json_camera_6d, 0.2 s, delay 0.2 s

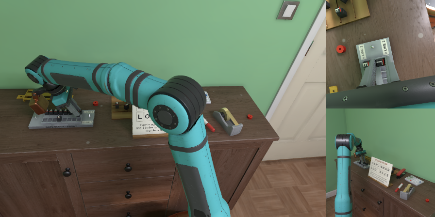R -367 11 982, 30 66 69, 14 68 -72, 21. Camera 745, 9 -76 -64
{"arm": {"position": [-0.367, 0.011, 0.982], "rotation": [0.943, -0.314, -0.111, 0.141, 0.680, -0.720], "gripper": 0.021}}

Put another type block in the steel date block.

{"arm": {"position": [-0.368, 0.016, 0.986], "rotation": [0.943, -0.311, -0.114, 0.140, 0.685, -0.715], "gripper": 0.000}}
